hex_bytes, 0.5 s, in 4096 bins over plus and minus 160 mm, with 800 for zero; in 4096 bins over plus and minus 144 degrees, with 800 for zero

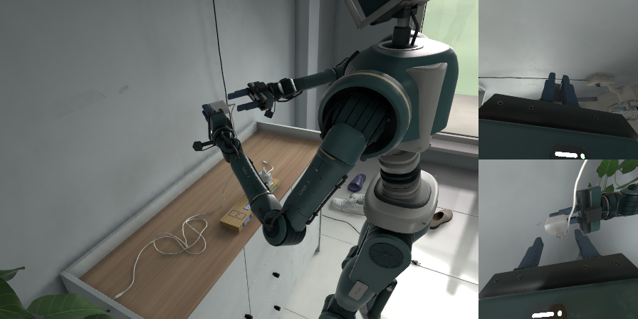R -45 417 1112, -89 1 -45, 43 29 -85, 62. L -145 423 1073, -41 -30 86, 12 -95 -28, 13. Base. Camera 809, -4 50 86, 100 8 0

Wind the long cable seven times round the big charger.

8018008008017FD8028097AB80F7F8800800800FEF800800800
